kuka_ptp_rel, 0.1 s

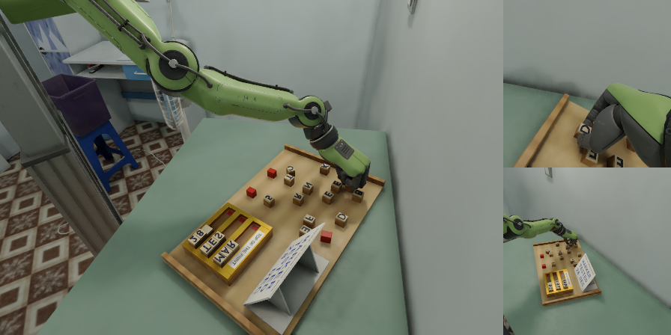R joints 22 35 40 -41 69, 498 -596 854, 15 0 -99, 28 -96 4, 5, tips 15 31 124, 16 59 125, 7 44 71, -10 40 63. Torso joints 861. Base. Camera 46 -919 1361, 37 67 -64, 84 -54 -8

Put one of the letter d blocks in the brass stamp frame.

PTP_REL {A1 -1.05, A2 0.36, A3 2.50, A4 -1.66, A5 0.61}
GRIP(0.0)
